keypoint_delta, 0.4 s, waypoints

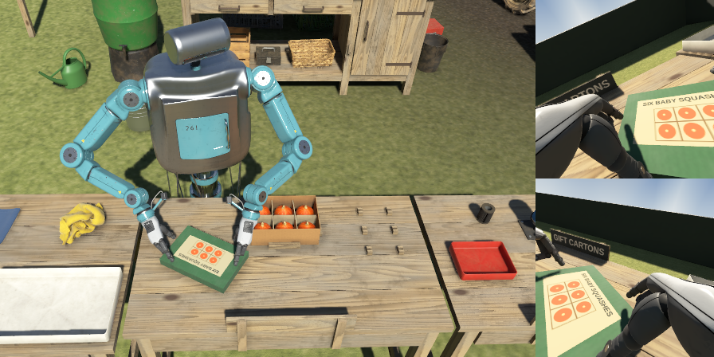R -317 1411 1110, 52 85 -2, 10 -8 -99, 68, tips 15 -10 124, 15 103 124, 6 44 74. L -84 1413 1101, -32 95 -5, -8 3 100, 68, tips 15 10 124, 16 -104 125, 6 -43 74. Base. Camera 1468, 2 69 72, 100 -2 0

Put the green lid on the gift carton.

R468509577548479440474489457t501500500i500500500m500500500 L524499437550501525476505545t500500500i500500500m500500500 B500500500
